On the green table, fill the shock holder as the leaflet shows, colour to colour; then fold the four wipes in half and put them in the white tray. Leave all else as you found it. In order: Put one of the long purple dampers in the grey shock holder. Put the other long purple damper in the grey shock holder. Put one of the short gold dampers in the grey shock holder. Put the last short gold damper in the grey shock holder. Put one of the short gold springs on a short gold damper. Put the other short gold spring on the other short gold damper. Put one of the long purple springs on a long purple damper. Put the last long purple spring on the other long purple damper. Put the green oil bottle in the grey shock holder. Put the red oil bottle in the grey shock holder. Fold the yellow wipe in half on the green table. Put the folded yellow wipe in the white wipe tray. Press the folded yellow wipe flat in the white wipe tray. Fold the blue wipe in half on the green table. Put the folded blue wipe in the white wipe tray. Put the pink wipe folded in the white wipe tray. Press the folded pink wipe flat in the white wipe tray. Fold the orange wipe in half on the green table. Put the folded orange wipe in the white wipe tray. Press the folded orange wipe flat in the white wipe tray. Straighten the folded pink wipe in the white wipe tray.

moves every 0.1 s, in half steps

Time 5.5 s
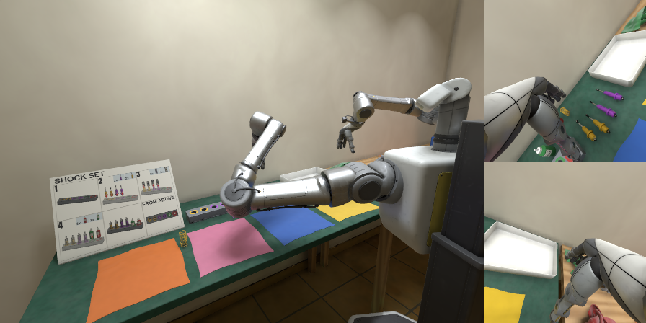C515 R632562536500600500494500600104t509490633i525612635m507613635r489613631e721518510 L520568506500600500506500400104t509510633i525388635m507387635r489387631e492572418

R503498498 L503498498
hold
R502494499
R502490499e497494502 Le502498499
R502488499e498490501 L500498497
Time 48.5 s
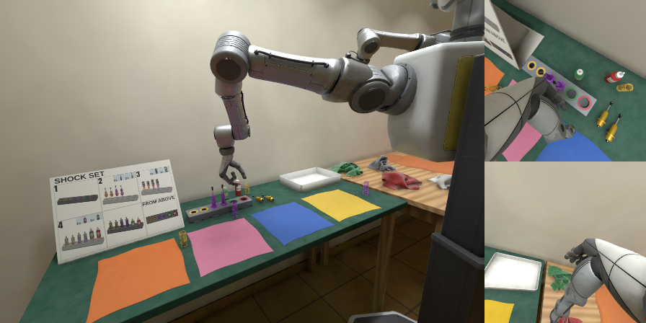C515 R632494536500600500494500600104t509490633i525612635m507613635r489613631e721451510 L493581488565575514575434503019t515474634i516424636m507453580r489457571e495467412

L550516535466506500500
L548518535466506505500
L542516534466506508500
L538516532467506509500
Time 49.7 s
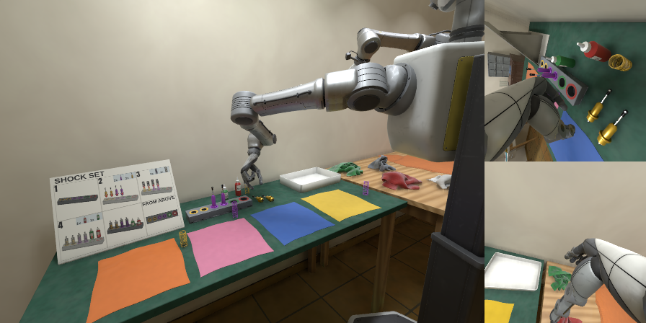C515 R632494536500600500494500600104t509490633i525612635m507613635r489613631e721451510 L512595506540580455590475536019t515474634i516424636m507453580r489457571e503501458

L515522524477492522500
L513520521478492524500e555534576
L511520519480492524500e559526574
L507532517486494518500e560526568
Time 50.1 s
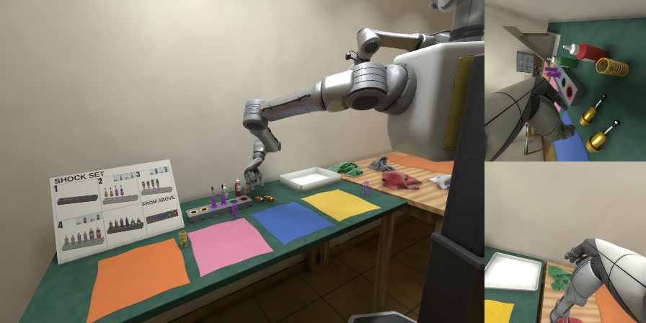C515 R632494536500600500494500600104t509490633i525612635m507613635r489613631e721450510 L513600511530578445590496544019t515474634i516424636m507453580r489457571e514509473

L503546510493496510500e552532551
L499544506
L498536501
L500520497501500502500
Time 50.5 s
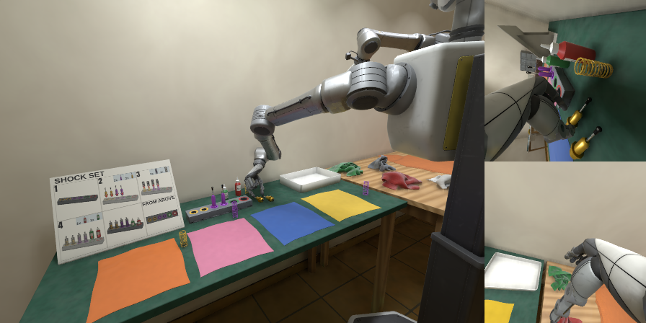C515 R632494536500600500494500600104t509490633i525612635m507613635r489613631e721450510 L513609513529577444589499545019t515474634i516424636m507453580r489457571e522515480

hold
hold
hold
L502504499
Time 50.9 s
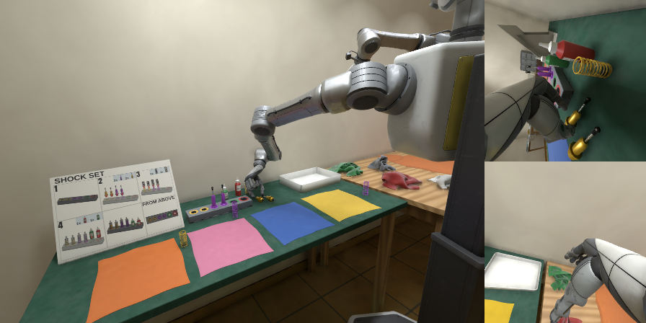C515 R632494536500600500494500600104t509490633i525612635m507613635r489613631e721450510 L513610513529578444589500545019t515474634i516424636m507453580r489457571e522516480

L502512499
L502514499
L502514499
L502510499
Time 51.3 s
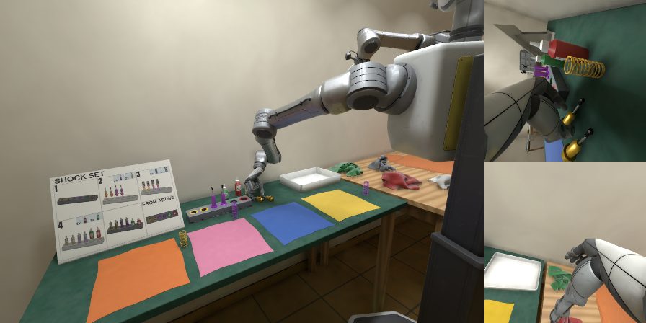C515 R632494536500600500494500600104t509490633i525612635m507613635r489613631e721450510 L513613513529578444589500546019t515474634i516424636m507453580r489457571e524519481

L503508498
hold
hold
hold
Lt500497500i500505500
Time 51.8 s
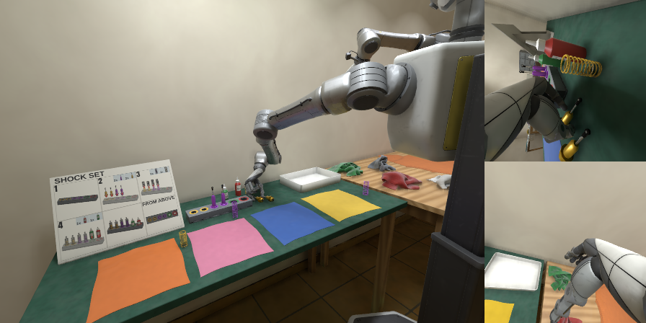C515 R632494536500600500494500600104t509490633i525612635m507613635r489613631e721450510 L513614513529578444589500545019t515474634i516424636m507453580r489457571e524520481

Lt501496500i500506500
Lt501496500i500507499
Lt501496500i501507499
Li501506500
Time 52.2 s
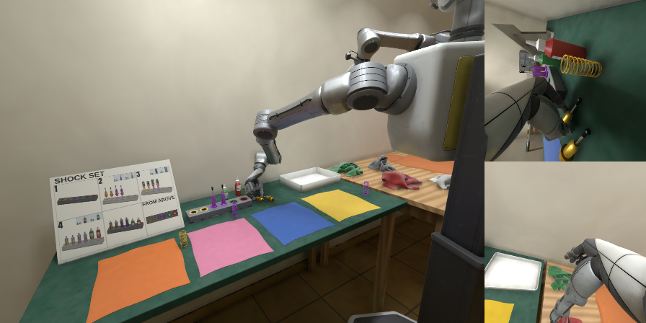C515 R632494536500600500494500600104t509490633i525612635m507613635r489613631e721450510 L513614513529578444589500545010t515469634i517432635m507453580r489457571e524520481

Lt500497500i500504500
Lt501497500i500504500
Lt500496500i500505500
Lt500499500i500501500
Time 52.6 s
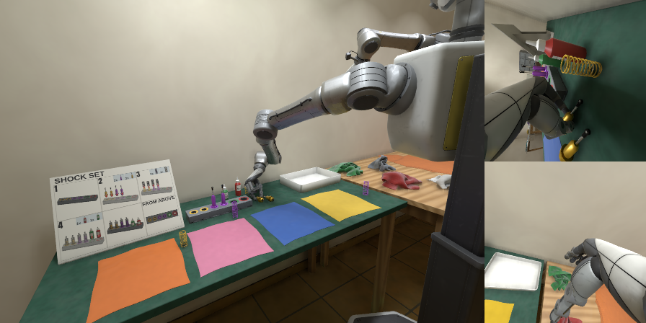C515 R632494536500600500494500600104t509490633i525612635m507613635r489613631e721450510 L513614513529578444589500545006t516467634i517436636m507453580r489457571e524520481

Lt500493498i501507497m500500499
Lt501485495i502514494m500500496r500500497
Lt502479493i504520492
Lt502480493i503518493r500500497
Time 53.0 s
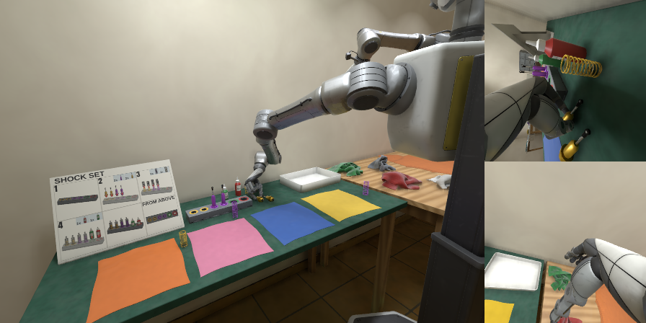C515 R632494536500600500494500600104t509490633i525612635m507613635r489613631e721450510 L513614513529578444589500545004t516465634i518438635m507453577r489457568e524520481

Lt501480493i503519493m500500497r500500497
Lt502480493m500500497r500500497
Lt502480494m500500497r500500497
Lt502480493m500500497r500499497
Lt502480493m500500497r500499497
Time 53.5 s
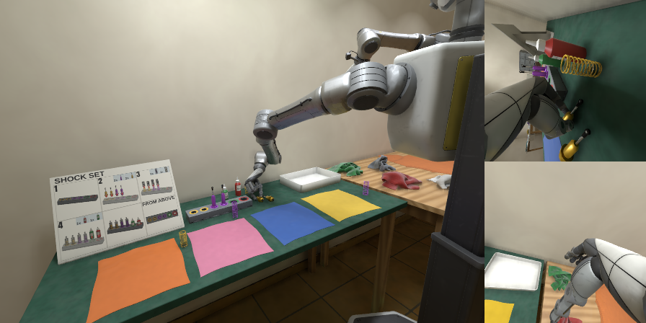C515 R632494536500600500494500600104t509490633i525612635m507613635r489613631e721450510 L513614513529578444589500545004t516465634i517438635m507453573r489456564e524520481

Lt502480493m500500497r500499497
Lt502480493m500500497r500499498
Lt502480493m500500497r500499498
Lt502480493m500499497r500499499
Lt502480493r500498499
L500492497t502480493
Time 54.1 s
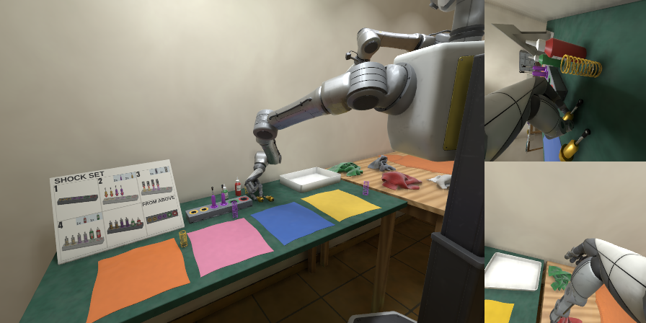C515 R632494536500600500494500600104t509490633i525612635m507613635r489613631e721450510 L513614513529578444589500545004t516465634i517438635m507452568r489454561e524520481

L502480496t502480493
L504466495t502480493
L502452493501500502500t502480493
L502440486507500502500t502480493
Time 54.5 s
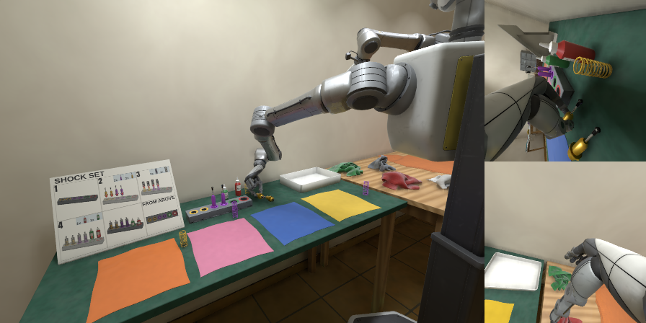C515 R632494536500600500494500600104t509490633i525612635m507613635r489613631e721450510 L513608512528578444589500545004t516465634i517438635m507452568r489453560e521515479

L501430474512500506500t502480493e452434465
L498436467517500500500t502480493
L496460471518502484500t502480493
L494476475520504476500t502480493
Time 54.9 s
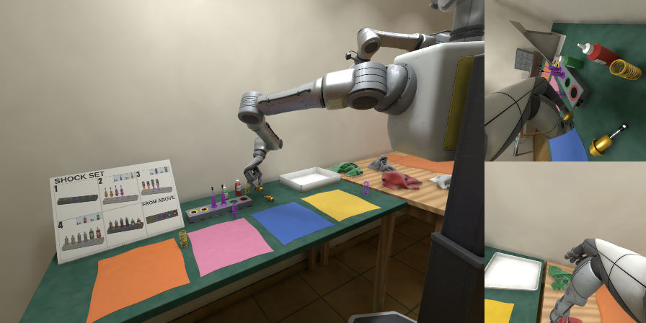C515 R632494536500600500494500600104t509490633i525612635m507613635r489613631e721450510 L512596507529584454590493544004t516465634i517438635m507452568r489453560e509501468

L491480474521504475500t502480493
L490478473523502473500t502480493
L489476471524500475500t502480493
L486476471525498477500t502480493
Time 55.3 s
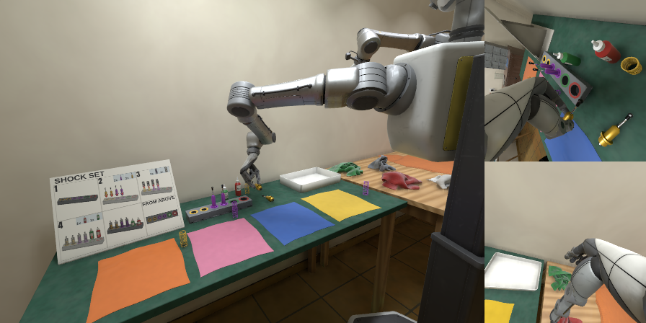C515 R632494536500600500494500600104t509490633i525612635m507613635r489613631e721450510 L510592502545583468587469538004t516465634i517438635m507452568r489453560e500493453

L485478469526498478500t501480493
L483480470529498479500t501480493
L482480471527496480500t501480493
L479480471529494482500t501480493
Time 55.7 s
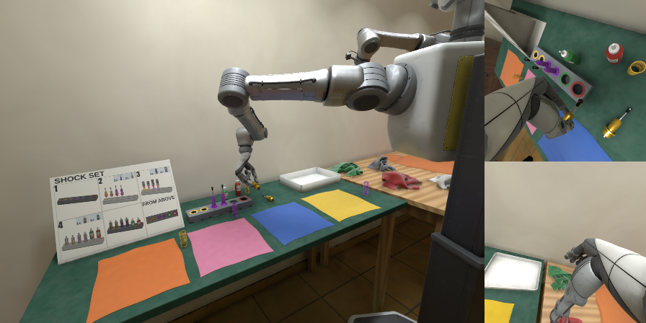C515 R632494536500600500494500600104t509490633i525612635m507613635r489613631e721451510 L507588497558580485580448531004t516465634i517438635m507452568r489453560e495484437

L476482470531494485500t501480493
L473484470533494488500t501480493
L469484468533494491500t501480493
L464482467532494494500t501480493
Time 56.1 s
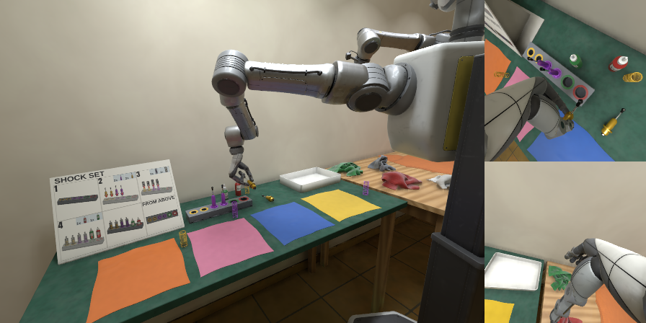C515 R632494536500600500494500600104t509490633i525612635m507613635r489613631e721451510 L501585492566575506573434520004t516465634i517438635m507452568r489453560e494475422

L460482465534492495500t501480493
L457482462534492500500t501480493
L453482460532494504500t501480493
L451484459532494506500t501480493
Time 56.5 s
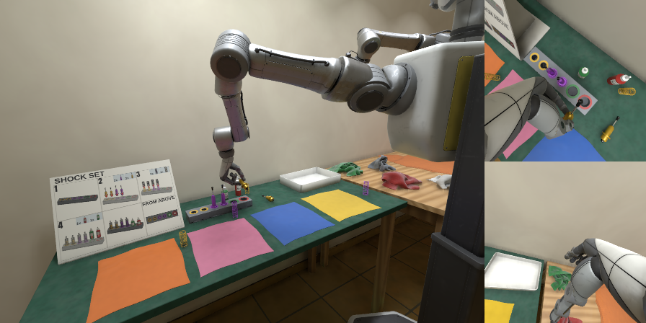C515 R632494536500600500494500600104t509490633i525612635m507613635r489613631e721451510 L491581485566570528571430506004t516465634i517438635m507452568r489453560e496465411

L449486461533494511500t501480493
L446490460532494514500t501480493
L447492462529494516500t501480493
L452496468525496517500t501480493
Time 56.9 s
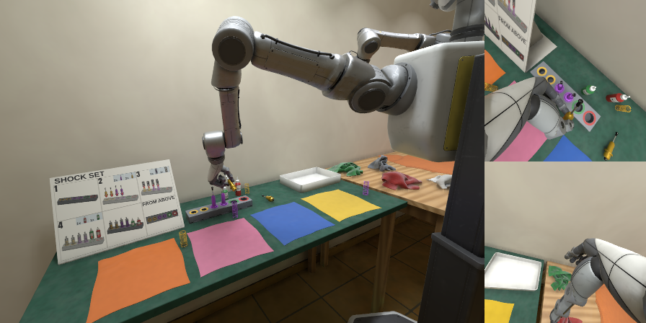C515 R632494536500600500494500600104t509490633i525612635m507613635r489613631e721451510 L479579478558567546578437493004t516465634i517438635m507452568r489453560e498460405

L462498476519498513500t501480493e500500507
L467500482515498514500t501480493e498502514
L470502482512498513500t501480493e497506512
L463504487516498515500t501480493
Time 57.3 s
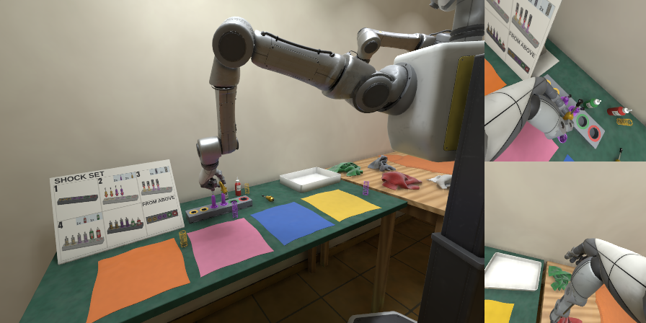C515 R632494536500600500494500600104t509490633i525612635m507613635r489613631e721451510 L470580475551566556584447487004t516465634i517438635m507452568r489453560e498459406

L448510483520498520500t501480493
L442514485522498526500t501480493
L447518489522500526500t501480493
L459520498523500525500t501480493
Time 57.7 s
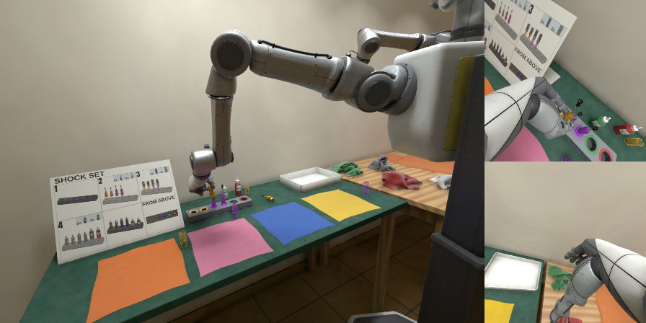C515 R632494536500600500494500600104t509490633i525612635m507613635r489613631e721451510 L458583472539564566591464480004t516465634i517438635m507452568r489453560e496466408

L471522504523500525500t501480493
L479524505523500525500t501480493
L483526507522500523500t501480493
L487526509520500520500t501480493
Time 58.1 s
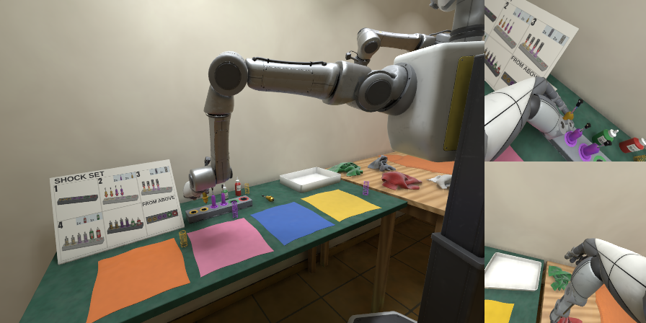C515 R632494536500600500494500600104t509490633i525612635m507613635r489613631e721451510 L452588474529558576596485475004t516465634i517438635m507452568r489453560e493478409

L491522509516498518500t501480493
L496516508512498513500t501480493
L499510506509500509500t501480493
L500506503505500506500t501480493
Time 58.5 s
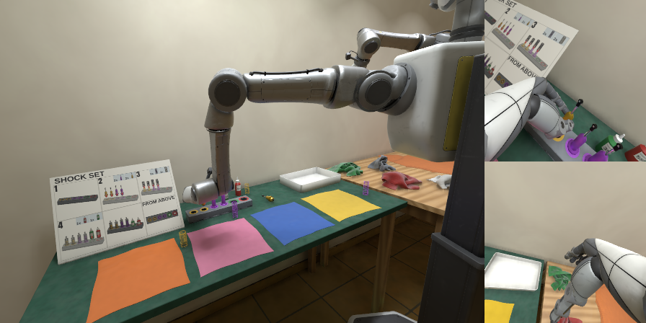C515 R632494536500600500494500600104t509490633i525612635m507613635r489613631e721451510 L449592476523553581597497474004t516465634i517438635m507452568r489453560e492488410

Lt501480493
Lt501480493
L504496499t501480493
Lt501480493
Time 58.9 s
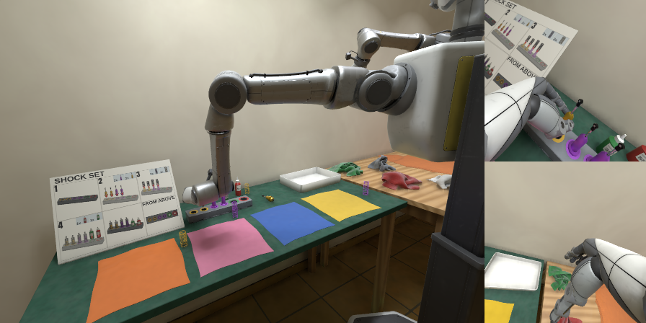C515 R632494536500600500494500600104t509490633i525612635m507613635r489613631e721451510 L449593477522553582597499474004t516465634i517438635m507452568r489453560e492488410

Lt501480493
L502502499502500496500t501480493
L502508499502500493500t501480493
L502512496502500493500t501480493
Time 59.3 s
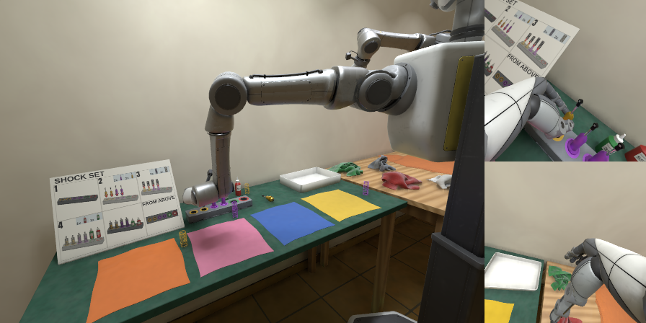C515 R632494536500600500494500600104t509490633i525612635m507613635r489613631e721451510 L450594477524552582597497474004t516465634i517438635m507452568r489453560e492490410

L500510497t501480493
L502512499t501480493
L503512498t501480493
L503512498t501480493
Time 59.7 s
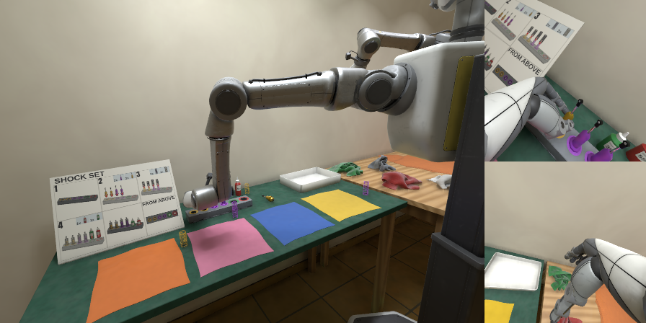C515 R632494536500600500494500600104t509490633i525612635m507613635r489613631e721451510 L449597477525551583597495474004t516465634i517438635m507452568r489453560e492493410

L502512499t501480493
L502512499t501480493
L503512498t501480493
L502512496t501480493
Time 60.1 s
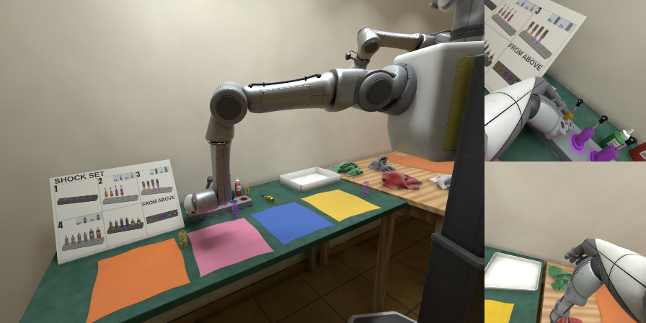C515 R632494536500600500494500600104t509490633i525612635m507613635r489613631e721451510 L449600477525551583597495474004t516465634i517438635m507452568r489453560e492496411

L500510497t501480493
L502506499t501480493
Lt501480493
Lt501480493
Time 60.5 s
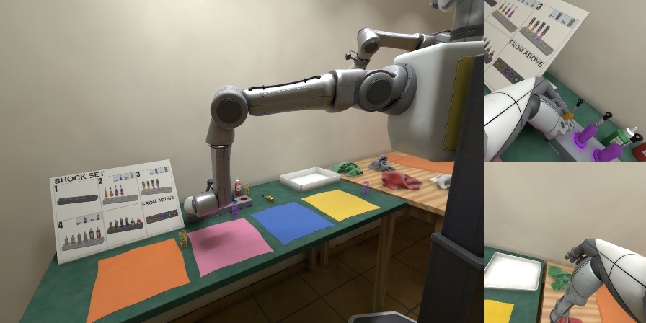C515 R632494536500600500494500600104t509490633i525612635m507613635r489613631e721451510 L449602477524551583597495474004t516465634i517438635m507452568r489453560e492498411

Lt501480493
Lt501481493i503517493
Lt500491497i501509497
Lt500501500i500501500
Li500499500
hold
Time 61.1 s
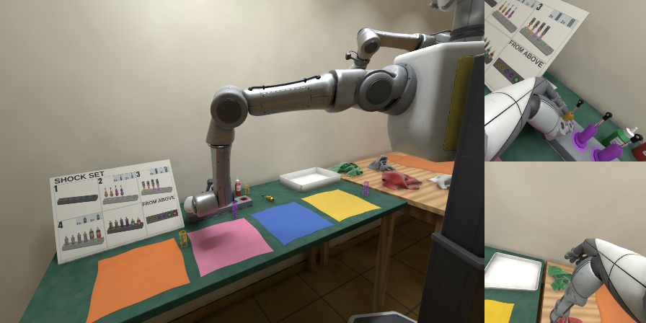C515 R632494536500600500494500600104t509490633i525612635m507613635r489613631e721451510 L449602477524551583597495474007t516468634i517437635m507452568r489453560e492498411

Lt500500499i500499500
Lt500501500i500499500
Lt499505500i499494500m500500501r500501501
Lt499507500i499490499m500501505r500502505
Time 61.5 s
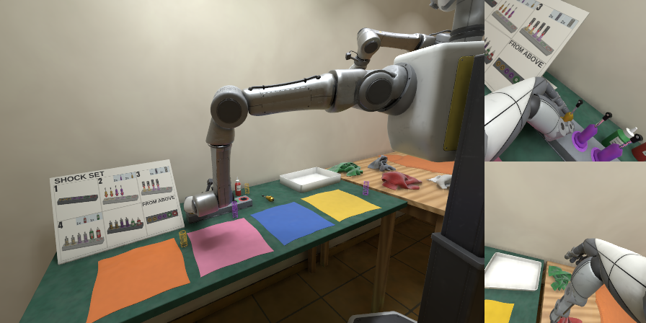C515 R632494536500600500494500600104t509490633i525612635m507613635r489613631e721451510 L449602477524551583597495474010t515469634i517434635m507452568r489453560e492498411

Lt499505500i499491500r500503507
Lt500502500m499501508r500503507
Lm499500505r500501506
Lm500499504
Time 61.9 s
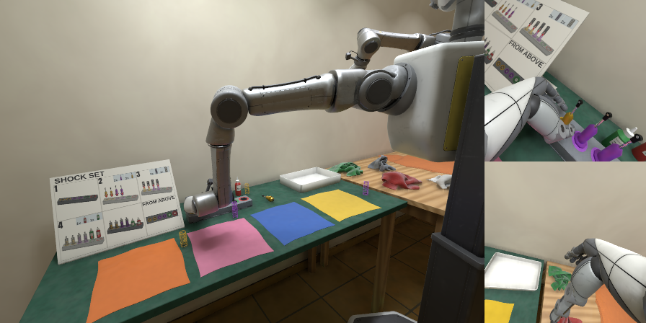C515 R632494536500600500494500600104t509490633i525612635m507613635r489613631e721451510 L449602477524551583597495474018t515474634i516425635m507453576r489457568e492498411

Lm500500502r500500503
Lm500500502
Lm500500502
Lm500500502
Lm500500502
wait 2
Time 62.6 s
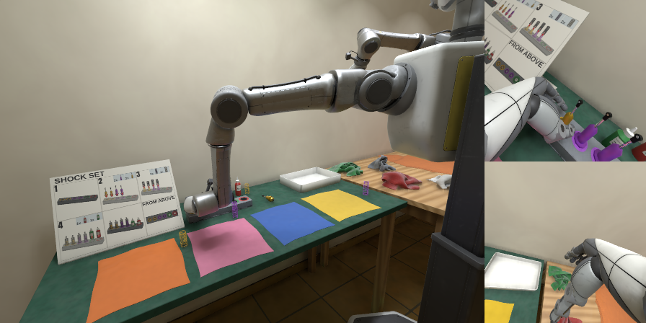C515 R632494536500600500494500600104t509490633i525612635m507613635r489613631e721451510 L449602477524551583597495474018t515474634i516425635m507453580r489457571e492498411

L501492492
L497484482
L496470474
L494456468
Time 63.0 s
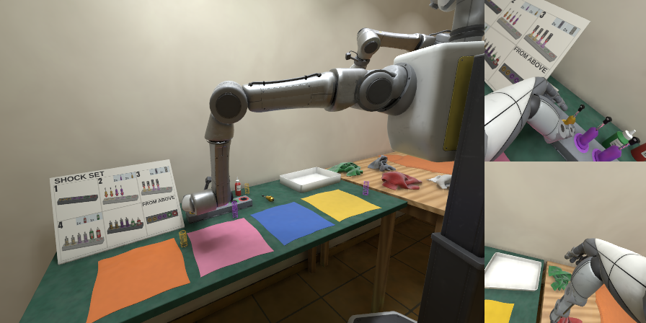C515 R632494536500600500494500600104t509490633i525612635m507613635r489613631e721451510 L448598473524551583597495475018t515474634i516425635m507453580r489457571e492495410

L495440469
L498428474499500498500
L507436482491502491500
L519460491483502483500
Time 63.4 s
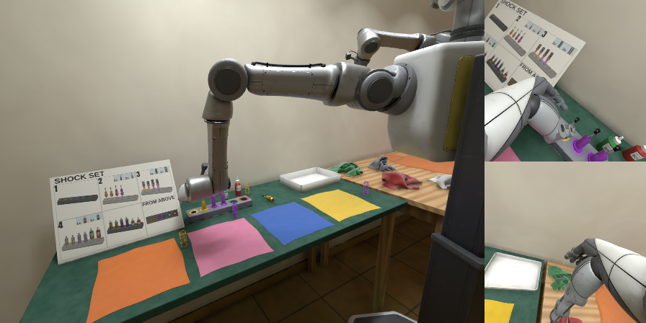C515 R632494536500600500494500600104t509490633i525612635m507613635r489613631e721451510 L449585468527554580596490475018t515474634i516425635m507453580r489457571e492481407

L528474497476502478500
L530476498475502476500
L533476498475502479500
L537476500475500479500
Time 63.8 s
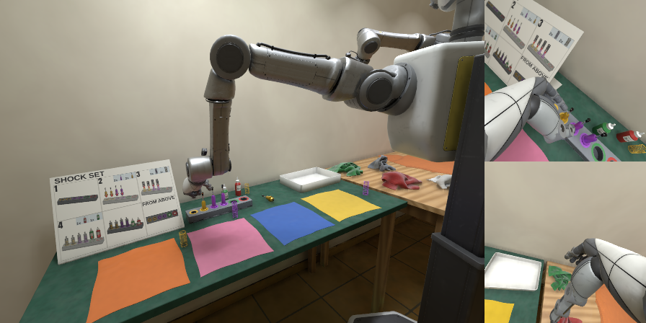C515 R632494536500600500494500600104t509490633i525612635m507613635r489613631e721451510 L456581467537563569593469478018t515474634i516425635m507453580r489457571e495467407

L540478503475500479500
L539480506473500480500
L543484511473500480500
L545488517473500480500
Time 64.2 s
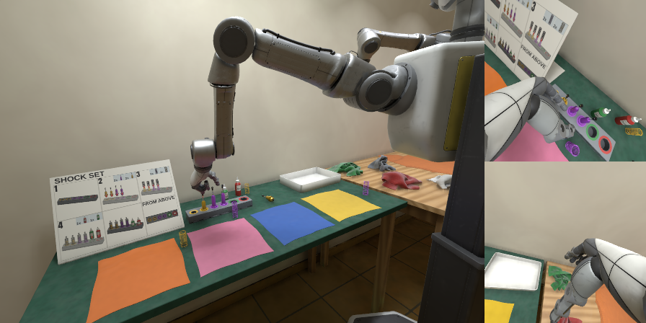C515 R632494536500600500494500600104t509490633i525612635m507613635r489613631e721451510 L465578469546569556587452487018t515474634i516425635m507453580r489457571e499458407

L546492519473498480500
L547496523475498483500e499504488
L551500529475502483500
L562504537474504482500
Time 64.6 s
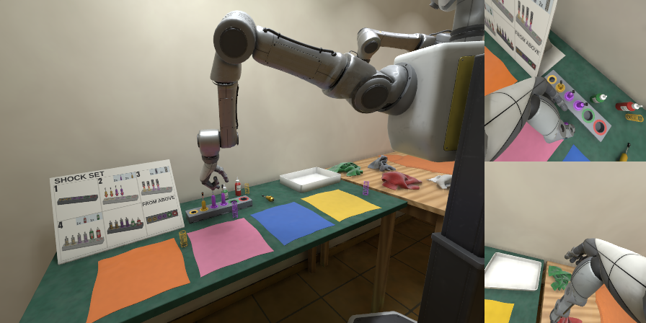C515 R632494536500600500494500600104t509490633i525612635m507613635r489613631e721451510 L475578474555572543580439498018t515474634i516425635m507453580r489457571e499457405

L571506540473504483500
L573506543471506487500
L575508545469506488500
L575510545469508491500
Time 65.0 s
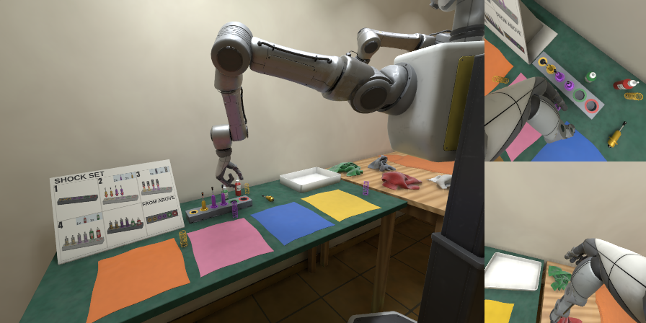C515 R632494536500600500494500600104t509490633i525612635m507613635r489613631e721451510 L491580483564573524573433511018t515474634i516425635m507453580r489457571e497462409

L573512543468510494500
L571512543468512496500
L567512540470512500500
L563512538470512502500
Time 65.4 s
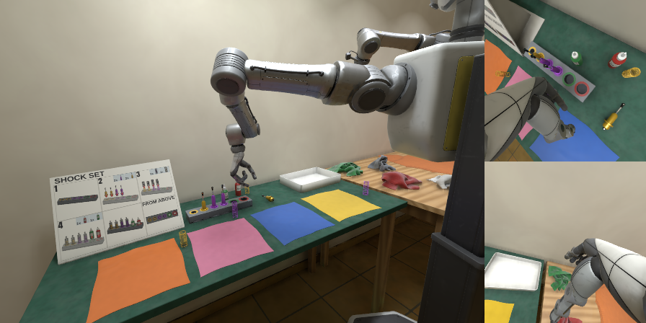C515 R632494536500600500494500600104t509490633i525612635m507613635r489613631e721451510 L506583491566575501574436520018t515474634i516425635m507453580r489457571e493475419

L556512536469512508500
L551512532470510510500
L547514530471510511500
L543516528472508516500
